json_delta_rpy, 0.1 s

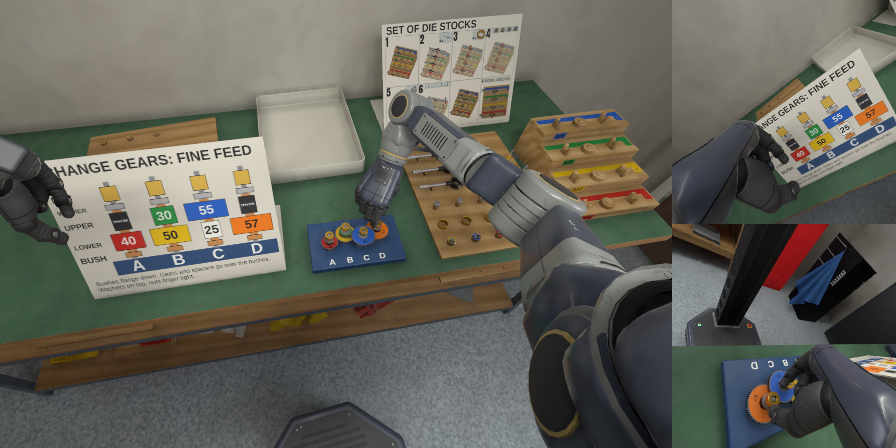R 512 -223 84, 0 1 -100, -69 72 1, 14, tips 15 27 124, 15 67 125, 6 44 74, -10 40 66, -21 39 60. L 423 258 348, 0 1 -100, -100 0 0, 14, tips 15 -27 124, 15 -67 126, 7 -44 74, -10 -40 66, -21 -39 59. Base. Head -14 54. Camera 104 -18 683, 56 -14 -81, -25 -97 0

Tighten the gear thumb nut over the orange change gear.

{"right": {"position": {"x": 0.1, "y": -0.3, "z": -4.5}, "rotation": {"roll": -0.2, "pitch": 0.1, "yaw": 3.2}}}
